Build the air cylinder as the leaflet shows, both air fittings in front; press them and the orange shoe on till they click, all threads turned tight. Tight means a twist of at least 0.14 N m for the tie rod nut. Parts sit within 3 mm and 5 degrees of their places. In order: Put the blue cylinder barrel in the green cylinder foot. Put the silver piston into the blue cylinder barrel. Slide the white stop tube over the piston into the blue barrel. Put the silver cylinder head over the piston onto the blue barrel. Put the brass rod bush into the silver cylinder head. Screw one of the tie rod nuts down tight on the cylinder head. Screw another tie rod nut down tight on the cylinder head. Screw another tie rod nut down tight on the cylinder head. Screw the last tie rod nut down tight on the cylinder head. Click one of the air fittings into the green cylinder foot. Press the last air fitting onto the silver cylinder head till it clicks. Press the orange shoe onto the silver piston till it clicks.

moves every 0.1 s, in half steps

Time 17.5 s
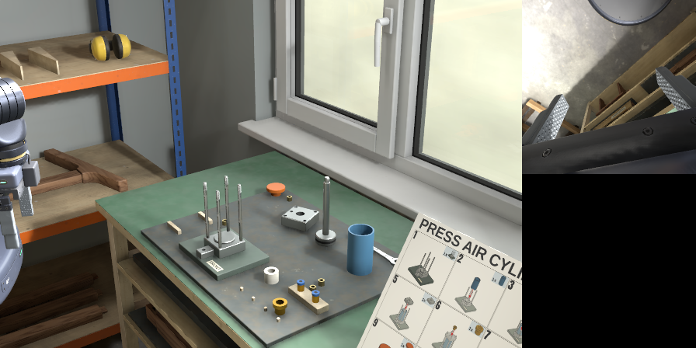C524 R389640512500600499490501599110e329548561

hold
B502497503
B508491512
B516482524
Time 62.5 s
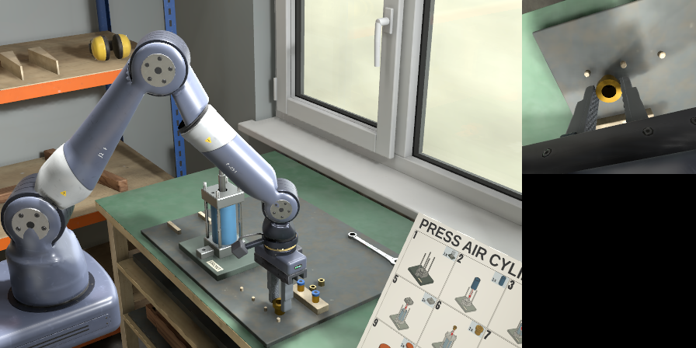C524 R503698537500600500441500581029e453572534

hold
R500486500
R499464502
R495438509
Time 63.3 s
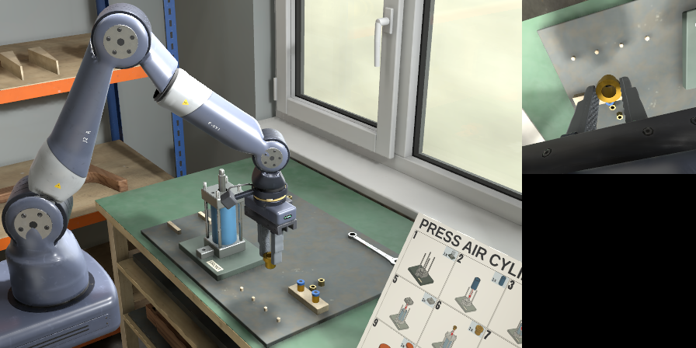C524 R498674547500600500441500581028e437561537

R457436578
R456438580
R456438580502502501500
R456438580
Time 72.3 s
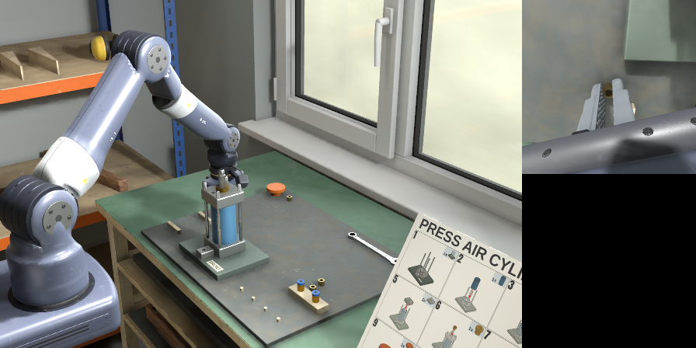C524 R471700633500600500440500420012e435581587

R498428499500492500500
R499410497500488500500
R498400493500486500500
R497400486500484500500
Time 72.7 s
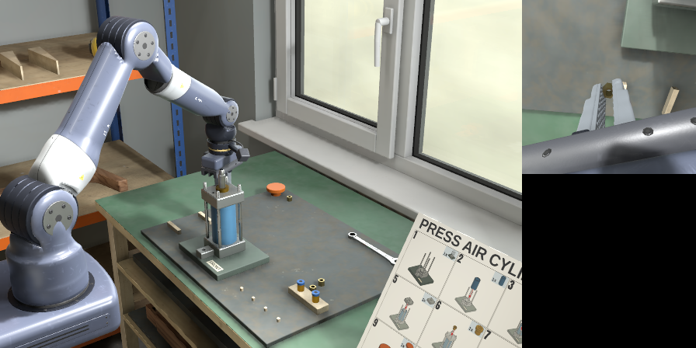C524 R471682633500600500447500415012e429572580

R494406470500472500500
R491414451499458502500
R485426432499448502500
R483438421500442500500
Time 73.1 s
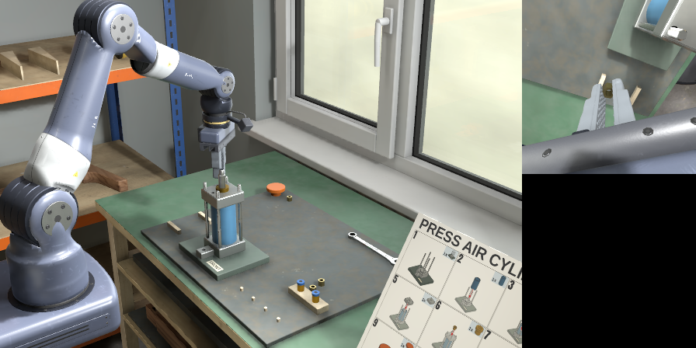C524 R469663623500600500474500403012e422562568

R481444416500436500500
R481444416498430499500
R483446416498426499500
R485452421500430500500
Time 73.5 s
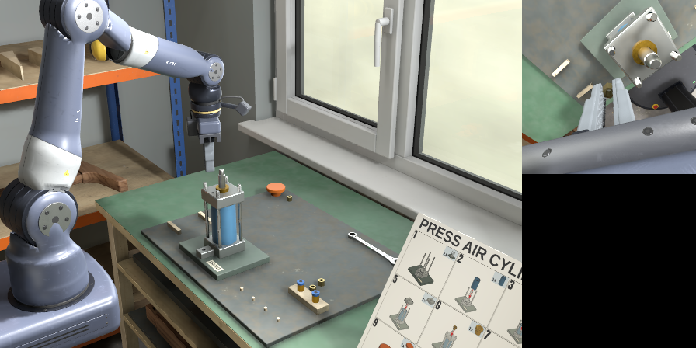C524 R465651604500600499525499403012e412553552

R489480446500452500500
R495508474497476501500
R499514491497490501500
hold
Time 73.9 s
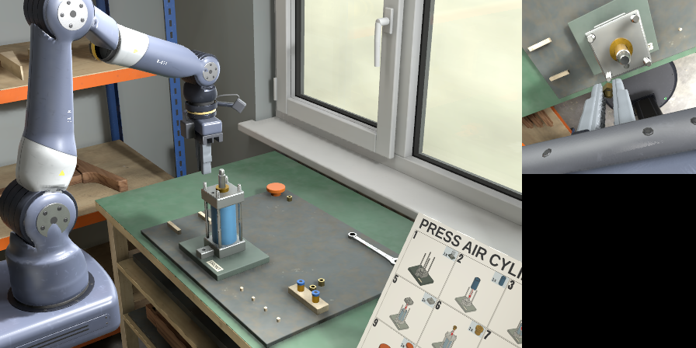C524 R463650597500600499548499412012e409551548

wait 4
R500500500
hold
hold
hold
R500510500
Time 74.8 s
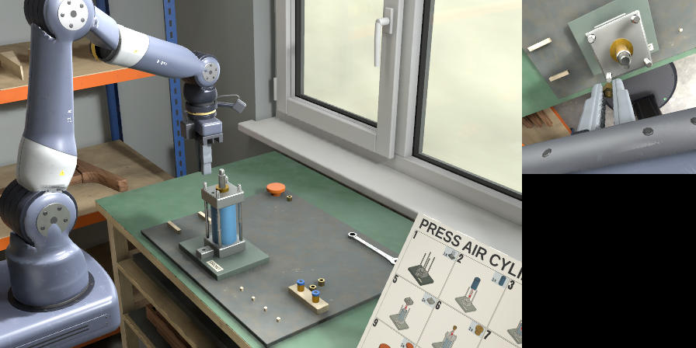C524 R463650597500600499548499412012e409551548

R500522500502500501500
R499524497
R499520497
R501516498
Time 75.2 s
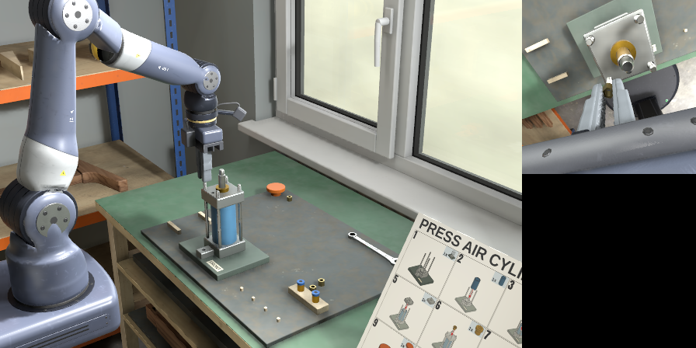C524 R463655597500600499548500412012e411552549

R501514498
R499516497
R501520498501508498500
R500512500501550498500
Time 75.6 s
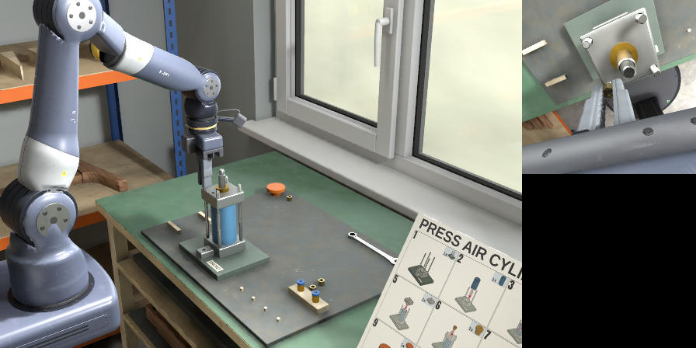C524 R463659597500600500546500411012e412553550

R500502500500594500500
R500502500500614500500
R501502498500616500500
R501502498500618500500
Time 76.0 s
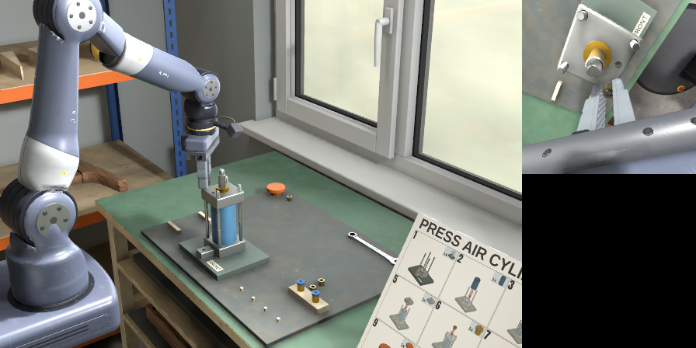C524 R463659597500600500469500405012e412553550

R501502498500618500500
R501502498499618502500
R501502498499618502500
R500500500497618501500
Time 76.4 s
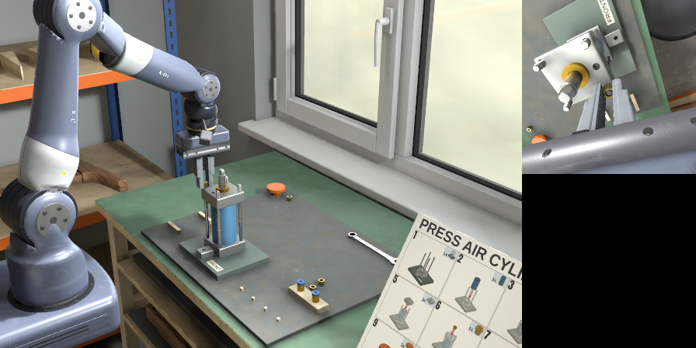C524 R463659597500600500407500464012e412553550

R500500500497618501500
R500500500500616500500
R500500500500616500500
R500500500500618500500
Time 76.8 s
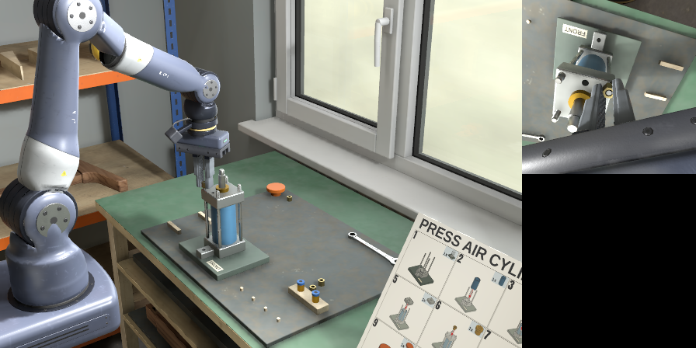C524 R463659597500600500414500551012e412553550

R500500500500618500500
R500500500500618500500
R500500500500618500500
R500500500499618502500
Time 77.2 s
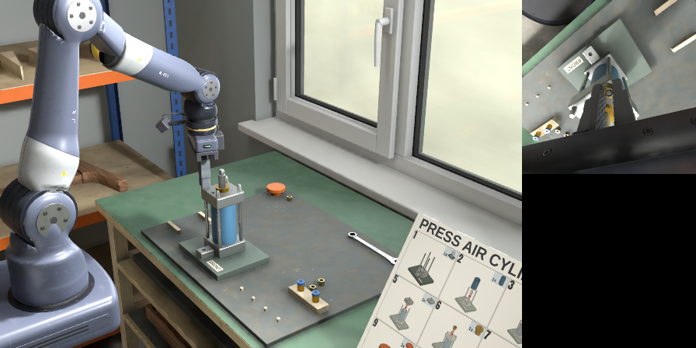C524 R463659597500600500485500599012e412553550

R500500500499618502500
R500500500500616500500
R500500500500616500500
R500500500500616500500
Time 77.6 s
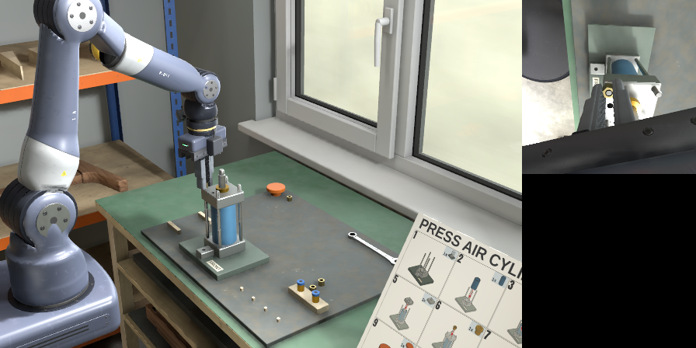C524 R463659597500600500568500573012e412553550

R500500500500618500500
R500500500500618500500
R500500500500618500500
R500500500499618502500
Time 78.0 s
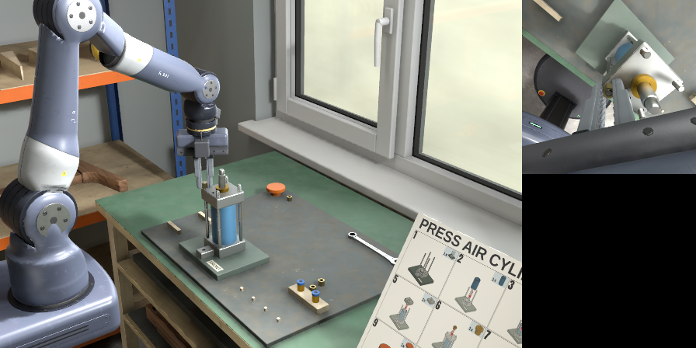C524 R463659597500600500600500492012e412553550

R500500500499608502500
R502500501500568500500
R502500501500524500500
hold
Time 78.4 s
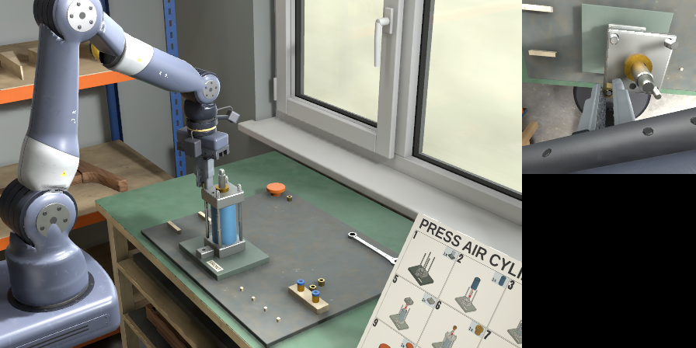C524 R463659597500600500583500444012e412553550

hold
R502500501500500500510
R502500501500500500508
hold
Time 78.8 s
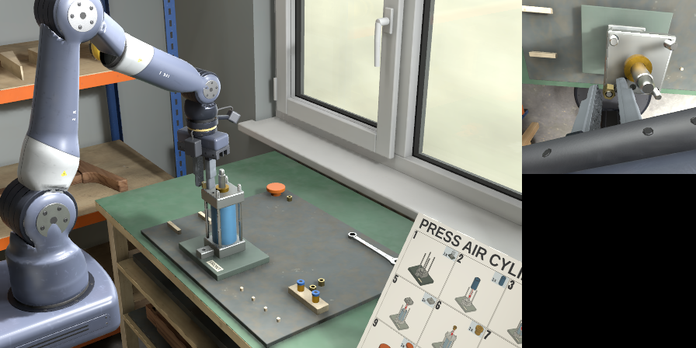C524 R463659597500600500582500443020e412553551

R499498497
R499498497500490500500
R499498497500450500500
R501500498500408500500
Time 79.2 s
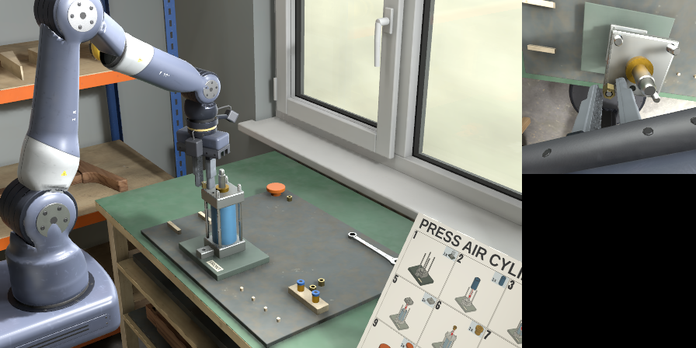C524 R463659597500600500590500457020e412553550

R500500500500390500500
R498500499502386501500
R499498497502384501500
R501498498500384500500
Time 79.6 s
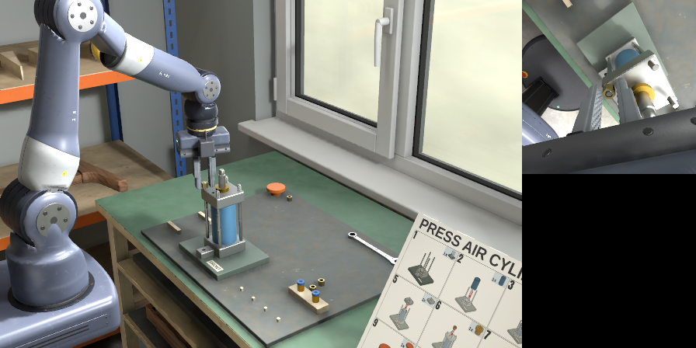C524 R463659597500600500592500540020e412553550

R501500498500384500500
R499500497502386501500
R499498497502386501500
R500498500500386500500
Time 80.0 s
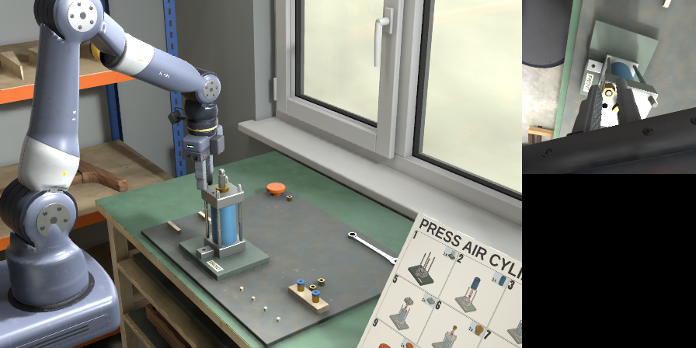C524 R463659597500600500528500596020e412553550

R500500500501386498500
R499500497502386501500
R499498497500386500500
R501500498500386500500
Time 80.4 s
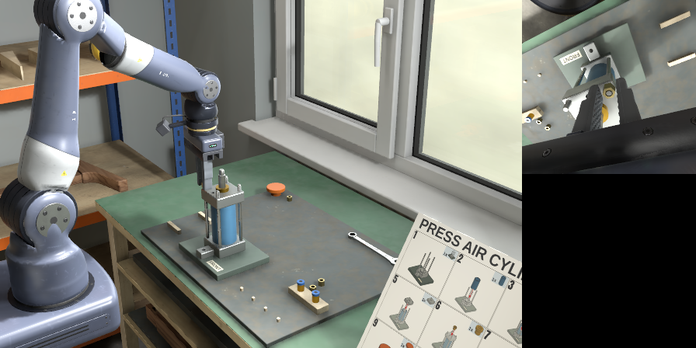C524 R463659597500600500444500583020e412553550

R500500500500386500500
R501500498502386501500
R501498498502386501500
R499498497500384500500
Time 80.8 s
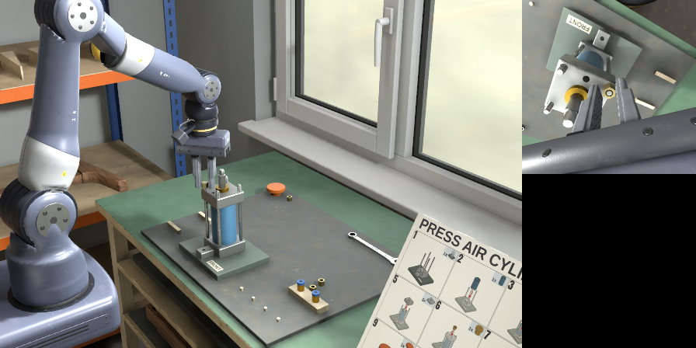C524 R463659597500600500401500511020e412553550

R498500499501384498500
R500500500503386499500
R501498498500386500500
R501498498500386500500
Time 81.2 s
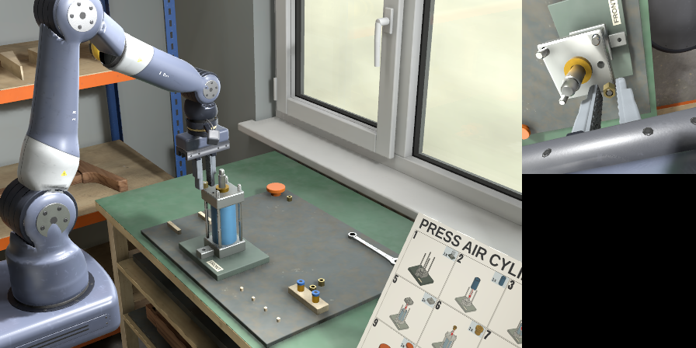C524 R463659597500600500428500430020e412553550

R498500499500386500500
R499500497500396500500
R501500498502434501500
hold
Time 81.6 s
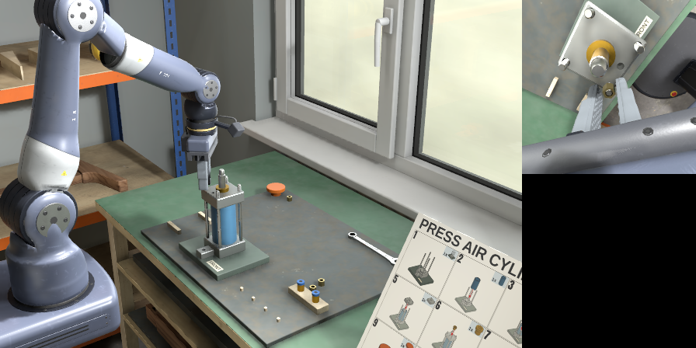C524 R463659597500600500491500400020e412553550

hold
hold
R499498497500500500480
hold
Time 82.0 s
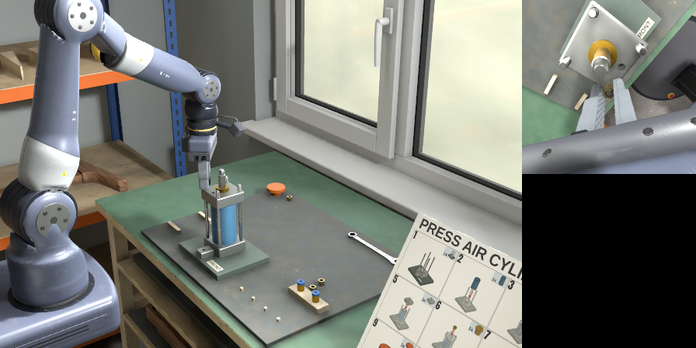C524 R463659597500600500493500400013e412553550

hold
hold
R500500500500526500500
R500500500498572499500
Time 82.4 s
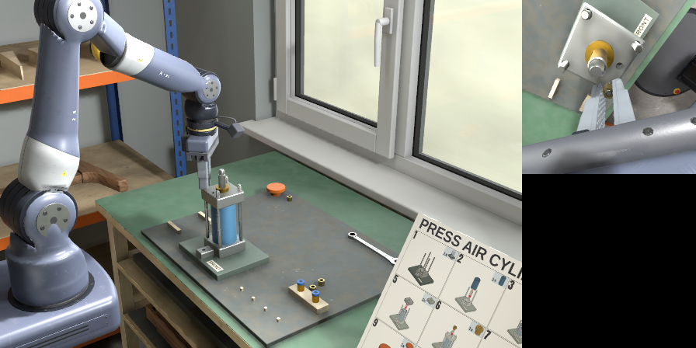C524 R463659597500600500477500403012e412553550

R500500500498604499500
R500500500500614500500
R500500500500616500500
R500500500500614500500
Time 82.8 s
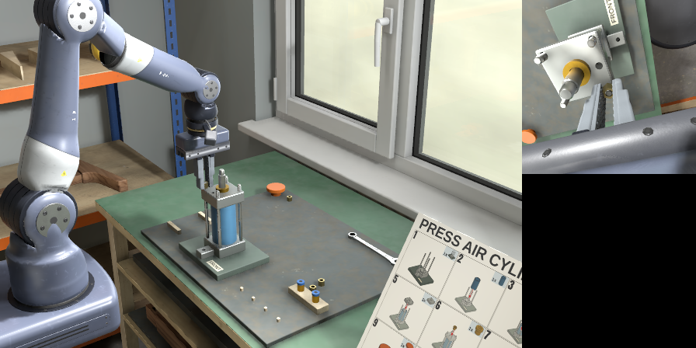C524 R463659597500600500411500454012e412553550

R500500500500616500500
R500500500500616500500
R500500500499616502500
R500500500499614502500
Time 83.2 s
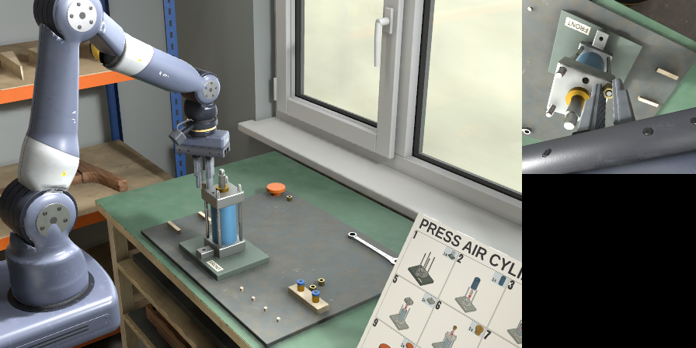C524 R463659597500600500408500538012e412553550

R500500500499616502500
R500500500499616502500
R500500500499614502500
R500500500500616500500
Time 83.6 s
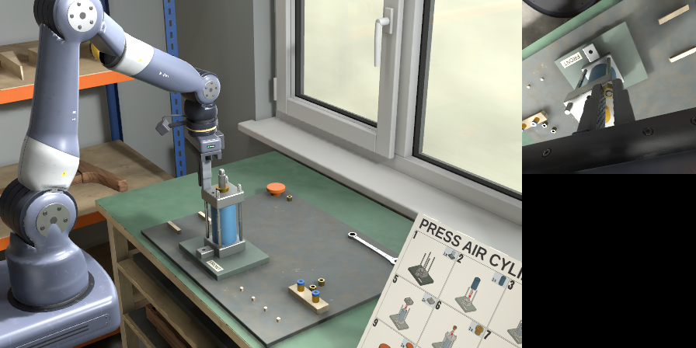C524 R463660597500600500470500596012e412553550

R500500500500614500500
R500500500499614502500
R500500500499616502500
R500500500500616500500
